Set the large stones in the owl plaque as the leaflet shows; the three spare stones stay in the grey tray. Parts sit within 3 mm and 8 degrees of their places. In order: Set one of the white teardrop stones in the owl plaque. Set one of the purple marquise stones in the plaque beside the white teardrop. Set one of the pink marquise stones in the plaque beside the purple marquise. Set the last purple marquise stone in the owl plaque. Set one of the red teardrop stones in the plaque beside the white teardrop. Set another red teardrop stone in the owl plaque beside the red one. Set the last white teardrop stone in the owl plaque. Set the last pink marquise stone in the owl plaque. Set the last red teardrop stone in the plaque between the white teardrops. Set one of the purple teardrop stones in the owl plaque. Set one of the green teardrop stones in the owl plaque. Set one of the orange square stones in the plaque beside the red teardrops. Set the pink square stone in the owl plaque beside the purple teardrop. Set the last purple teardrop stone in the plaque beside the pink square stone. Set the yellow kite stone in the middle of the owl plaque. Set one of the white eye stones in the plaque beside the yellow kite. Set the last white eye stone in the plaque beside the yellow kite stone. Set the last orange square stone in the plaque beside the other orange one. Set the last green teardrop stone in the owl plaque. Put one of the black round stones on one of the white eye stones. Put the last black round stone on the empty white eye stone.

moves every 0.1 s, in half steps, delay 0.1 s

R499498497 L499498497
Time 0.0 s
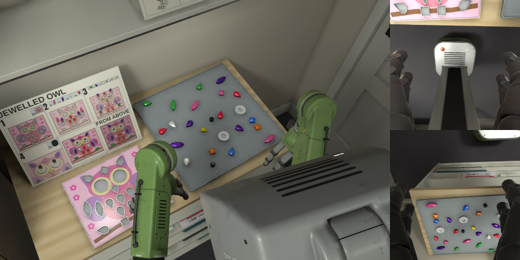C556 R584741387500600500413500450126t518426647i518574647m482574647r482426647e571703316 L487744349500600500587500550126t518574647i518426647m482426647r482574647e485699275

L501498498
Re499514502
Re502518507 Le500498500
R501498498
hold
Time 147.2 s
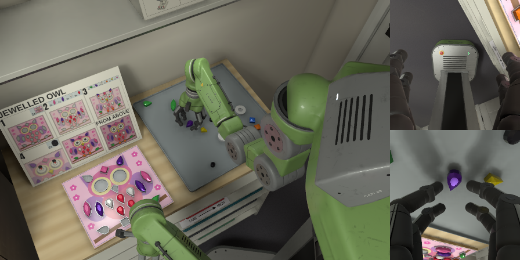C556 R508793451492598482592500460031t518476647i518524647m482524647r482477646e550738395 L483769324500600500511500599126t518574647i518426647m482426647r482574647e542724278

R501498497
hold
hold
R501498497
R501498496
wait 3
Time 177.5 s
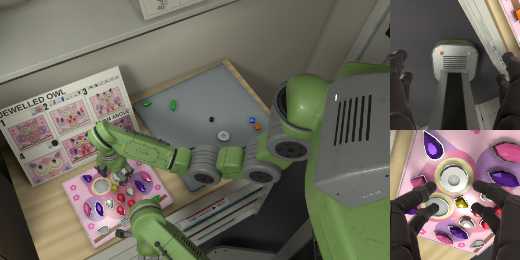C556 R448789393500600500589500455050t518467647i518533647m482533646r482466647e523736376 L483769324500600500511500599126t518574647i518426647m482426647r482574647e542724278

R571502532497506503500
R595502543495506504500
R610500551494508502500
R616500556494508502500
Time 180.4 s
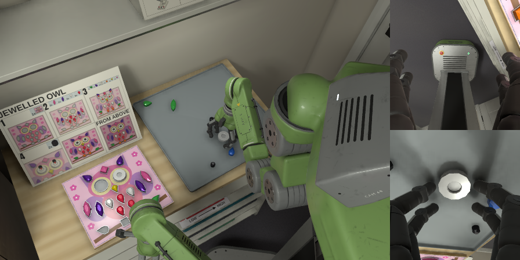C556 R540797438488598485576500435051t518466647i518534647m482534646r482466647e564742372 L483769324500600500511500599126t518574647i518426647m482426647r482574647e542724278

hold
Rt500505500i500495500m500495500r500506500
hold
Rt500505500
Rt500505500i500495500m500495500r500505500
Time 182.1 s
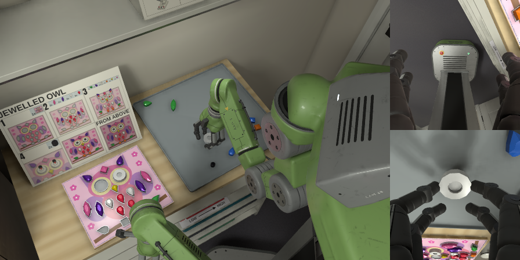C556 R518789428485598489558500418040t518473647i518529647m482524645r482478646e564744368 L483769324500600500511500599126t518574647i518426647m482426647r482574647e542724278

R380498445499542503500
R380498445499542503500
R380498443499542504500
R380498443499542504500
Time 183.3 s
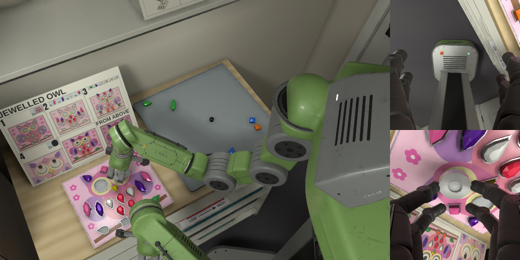C556 R443789394482598506471501404040t518473647i518529647m482524645r482478646e526742374 L483769324500600500511500599126t518574647i518426647m482426647r482574647e542724278

R431498467499524504500
R455502478501516504500
R477506488501510502500
R492508496
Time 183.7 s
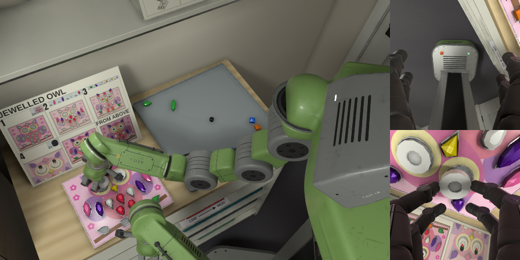C556 R429790388483598509456501410040t518473647i518529647m482524645r482478646e516737373 L483769324500600500511500599126t518574647i518426647m482426647r482574647e542724278

R500506500
hold
R501500502
hold
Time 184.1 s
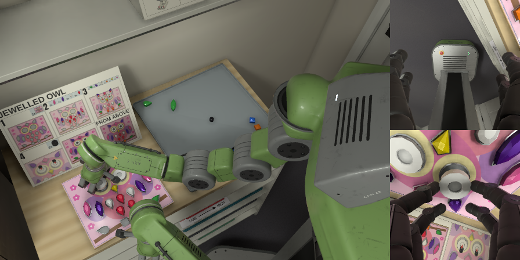C556 R429791388482598509455500411040t518473647i518529647m482524645r482478646e516737373 L483769324500600500511500599126t518574647i518426647m482426647r482574647e542724278

R502500499
hold
hold
R504506499
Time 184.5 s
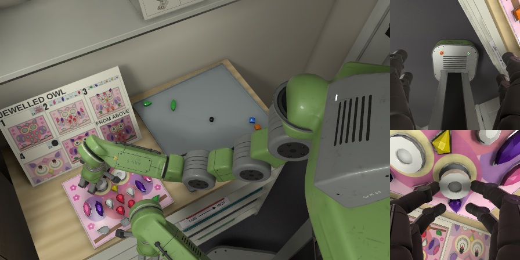C556 R429791388482598509455500411040t518473647i518529647m482524645r482478646e516737373 L483769324500600500511500599126t518574647i518426647m482426647r482574647e542724278

R504516499
R504518499
R502510499
R504506499
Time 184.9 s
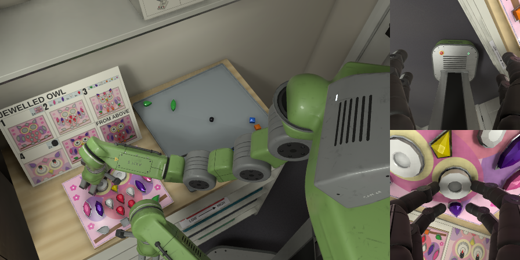C556 R429794388482598509455501411040t518473647i518529647m482524645r482478646e517738373 L483769324500600500511500599126t518574647i518426647m482426647r482574647e542724278

hold
hold
R500500500
R498500501
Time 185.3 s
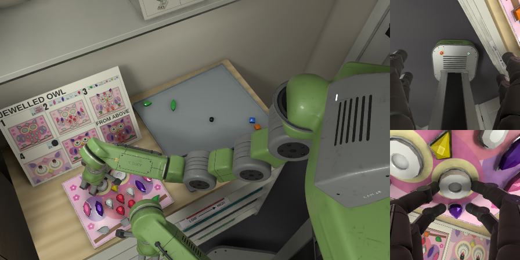C556 R429795388482598509455500411040t518473647i518529646m482524645r482478646e517738373 L483769324500600500511500599126t518574647i518426647m482426647r482574647e542724278

R498498501
hold
hold
Rt500503499i500496499
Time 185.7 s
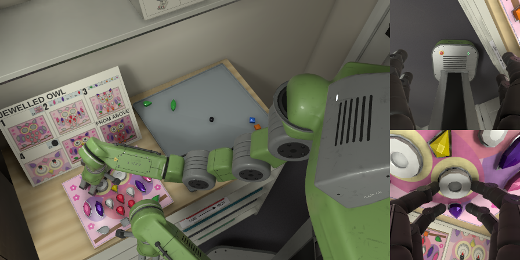C556 R429795388483598509455500411040t518473647i518528646m482524645r482478646e516738373 L483769324500600500511500599126t518574647i518426647m482426647r482574647e542724278

Rt500501500i500499500
Rt500499500i500501500m500501500r500499500
Rt500499500i500501500m500502500r500498500
Rt500498500i500502500m500503500r500497500
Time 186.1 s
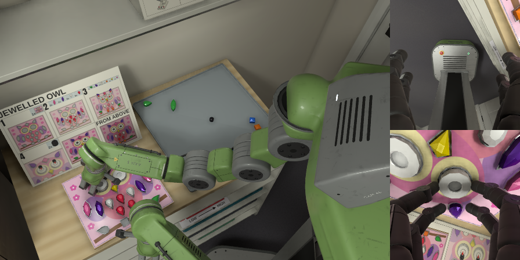C556 R429795388482598509455500411042t518472647i518530647m482524645r482477646e516738373 L483769324500600500511500599126t518574647i518426647m482426647r482574647e542724278

Rt500497500i500503500m500503500r500497500
Rt500495500i500505500m500506500r500493500
Rt500496500i500503500m500506501r500492501
Rt500498500i500501500m500505501
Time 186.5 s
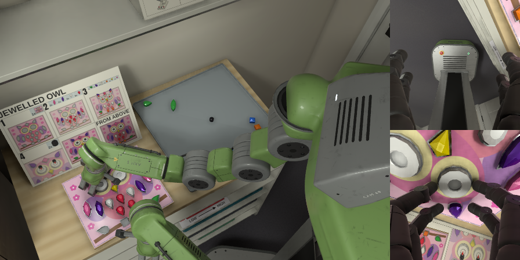C556 R429795388482598509455500411050t518467647i518533647m482529646r482471646e516738373 L483769324500600500511500599126t518574647i518426647m482426647r482574647e542724278

Rm500503501
Rm500502500r500498500
R502486499
R502474499m500501500
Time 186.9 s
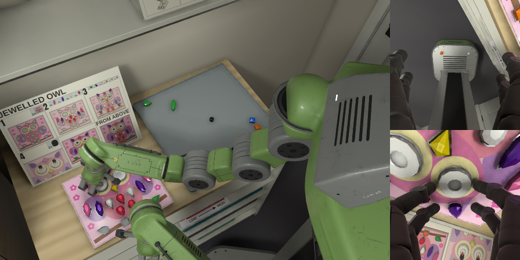C556 R429794388482598509455500411050t518467647i518533647m482533646r482467647e516738373 L483769324500600500511500599126t518574647i518426647m482426647r482574647e542724278

R502466499
R502468499
R502478499
R502490499
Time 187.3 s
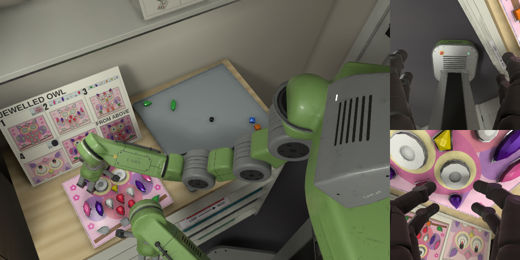C556 R429788388482598509455500411050t518467647i518533647m482533646r482467647e516737373 L483769324500600500511500599126t518574647i518426647m482426647r482574647e542724278

hold
hold
hold
R511498503t500503500i500497500m500497500r500503500
R526498509498498501500t500505500i500492500m500492500r500505500
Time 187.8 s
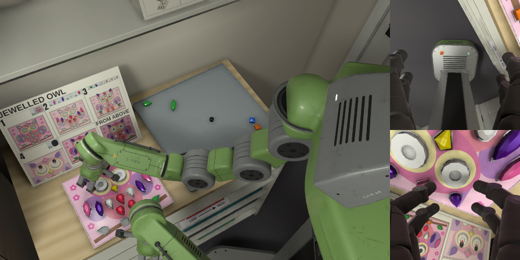C556 R429788388482598509455500411050t518467647i518533647m482533646r482467647e516737373 L483769324500600500511500599126t518574647i518426647m482426647r482574647e542724278

R550500520498494501500t500505500i500490500m500494500r500505500
R572502530500490500500t500505500i500495500m500495500r500505500
R594502540500486500500t500505500i500496500m500495500r500505500
R609502546500480500500t500502500m500499500r500502500
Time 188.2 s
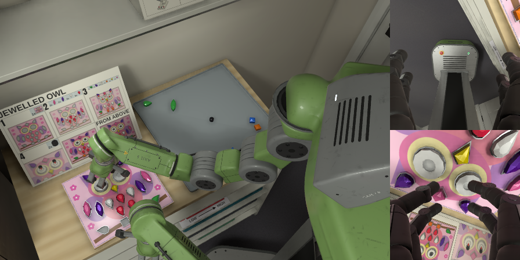C556 R440788393481598508460500408036t518473647i518525647m482526646r482473647e529743374 L483769324500600500511500599126t518574647i518426647m482426647r482574647e542724278

R616502550502476499500t500503499i500494499m500495499r500505499
R616502550501472497500t500502500i500499500m500498500r500503500
R616502550501468497500t500504499i500496499m500496499r500505499
R618500549501464497500m500497499
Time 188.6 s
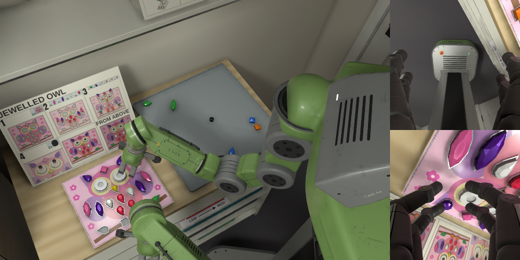C556 R464788404480598504478500403029t518476646i518522646m482522646r482477646e548748374 L483769324500600500511500599126t518574647i518426647m482426647r482574647e542724278

R619500546499460498500t500500501i500501500m500501500r500499500
R619500546499458498500t500499501m500502501r500498501
R619502546501454497500i500503501
R619502546502448499500
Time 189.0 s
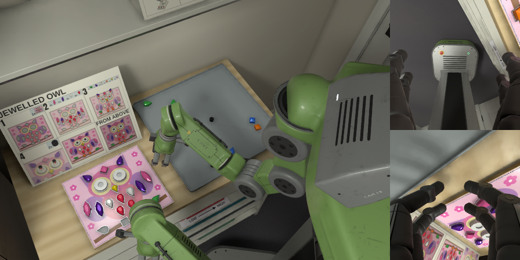C556 R489789414479598498507499400028t518477647i518522646m482522646r482477647e562748369 L483769324500600500511500599126t518574647i518426647m482426647r482574647e542724278

R619500546502444499500
R621500546501442497500
R623502545501438497500
R623502545501434497500
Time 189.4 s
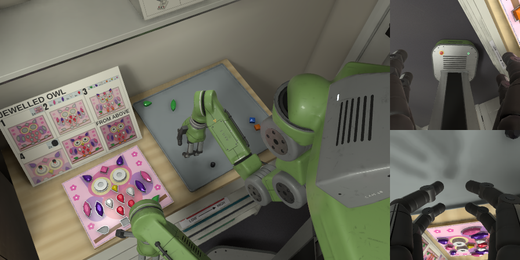C556 R514789423481598491546500411029t518477647i518523647m482523647r482477647e565745366 L483769324500600500511500599126t518574647i518426647m482426647r482574647e542724278

R624500547501430497500
R626500547501426497500
R628500548501422497500
R628500548501418497500
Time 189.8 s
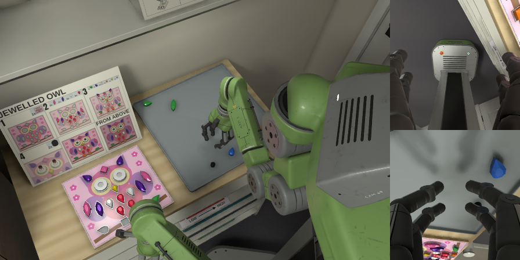C556 R540789433487598483584501445029t518477647i518523647m482523647r482477647e564738371 L483769324500600500511500599126t518574647i518426647m482426647r482574647e542724278

R629498550503414497500
R626500548503412497500
R612506544501420497500
R595510537501432497500
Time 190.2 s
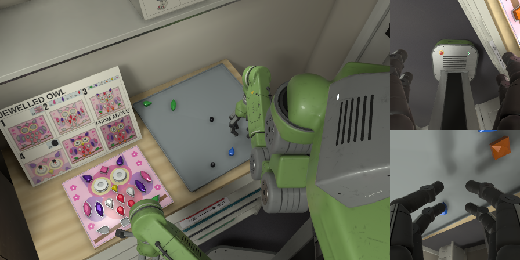C556 R566789443499598480600502503029t518477647i518523647m482523647r482477647e566731380 L483769324500600500511500599126t518574647i518426647m482426647r482574647e542724278

R567514527501452497500e508480525 Le500502500
R543514516501468497500
R519510507501484497500
R506508500
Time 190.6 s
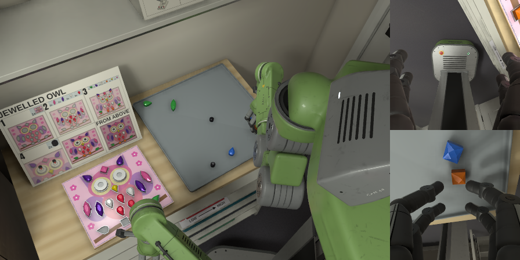C556 R578792449506598480594501534029t518477647i518523647m482523647r482477647e567728384 L483769324500600500511500599126t518574647i518426647m482426647r482574647e542724278

hold
hold
hold
R502508499
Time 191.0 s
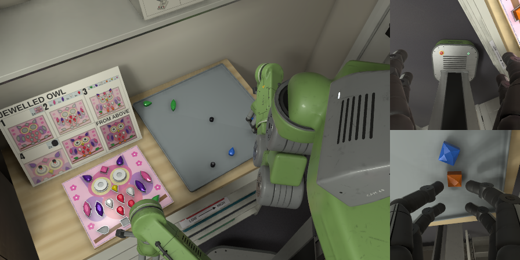C556 R578793449507598481594500534029t518477647i518523647m482523647r482477647e567728384 L483769324500600500511500599126t518574647i518426647m482426647r482574647e542724278

R502518499
R501520497
R501514497
R501506497
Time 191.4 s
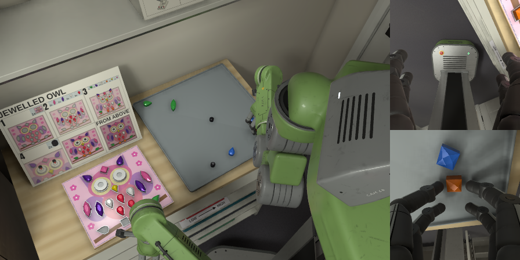C556 R579797449507598481594500534029t518477647i518523647m482523647r482477647e567730384 L483769324500600500511500599126t518574647i518426647m482426647r482574647e542724278

hold
hold
Rt500506500i500495500m500495500r500506500
R499500498
Rt500506500i500495500m500495500r500506500
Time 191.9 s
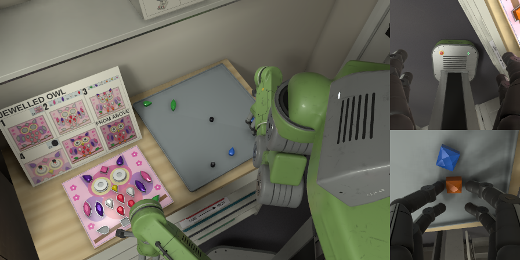C556 R579797449507598481594500534022t518481647i518520647m482520647r482480647e567730384 L483769324500600500511500599126t518574647i518426647m482426647r482574647e542724278

Rt500504500i500495500m500495500r500505500
Rt500503499i500497499m500497499r500504499
Rt500503498i500496498m500496498r500504498
R501494497t500505498i500494498m500496498r500505498
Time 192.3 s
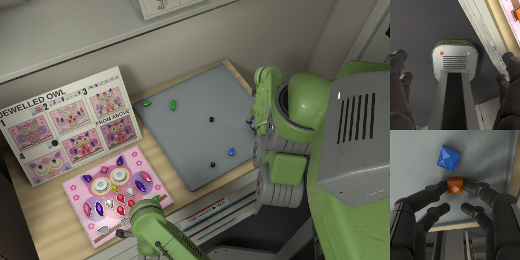C556 R578797449507598481594500534018t518484647i518518646m482515646r482485646e567730384 L483769324500600500511500599126t518574647i518426647m482426647r482574647e542724278

R502480499m500497500
R495468497i500495499
R484464495
R462468493500498500500
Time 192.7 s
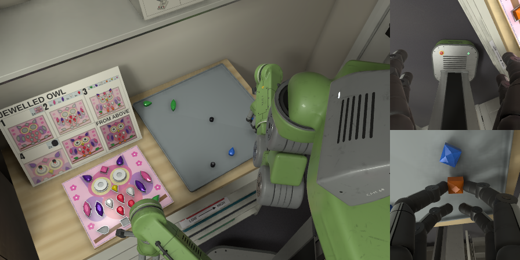C556 R577792449507598481594500534017t518485646i518518647m482513646r482489645e567728384 L483769324500600500511500599126t518574647i518426647m482426647r482574647e542724278

R436478489
R409488483500496500500
R388496476500496500500
R378498471501496502500
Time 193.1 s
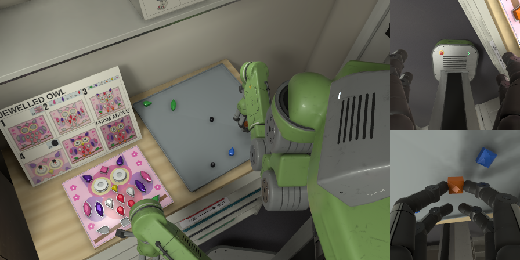C556 R559789446508598482593499537017t518485646i518518647m482513646r482489645e563728381 L483769324500600500511500599126t518574647i518426647m482426647r482574647e542724278

R375498462499496503500
R375498455499494503500
R378498450
R380498443501496502500
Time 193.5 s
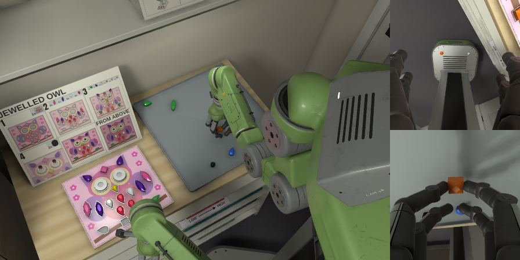C556 R533789437509598482592499540017t518485646i518518647m482513646r482489645e560729379 L483769324500600500511500599126t518574647i518426647m482426647r482574647e542724278

R383500436501496502500
R386500431499494503500
R390498423499494503500
R396498417499496503500
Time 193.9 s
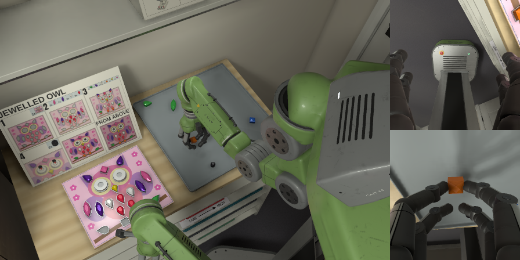C556 R508789423510598483590499544017t518485646i518518647m482513646r482489645e555731378 L483769324500600500511500599126t518574647i518426647m482426647r482574647e542724278

R401498412499496503500
R407498405499496503500
R412498400499496504500
R417498396499494504500
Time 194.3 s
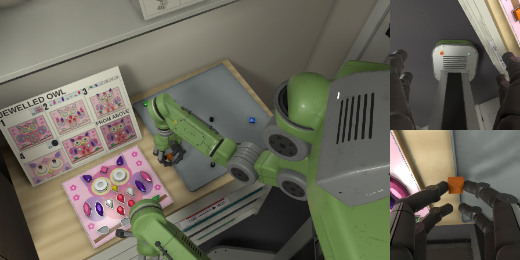C556 R488789404510598483588499547017t518485646i518518647m482513646r482489645e549733376 L483769324500600500511500599126t518574647i518426647m482426647r482574647e542724278

R422498392499494503500
R427498387499496503500t500503499i500494498
R432498383499496503500
R438498383499494503500
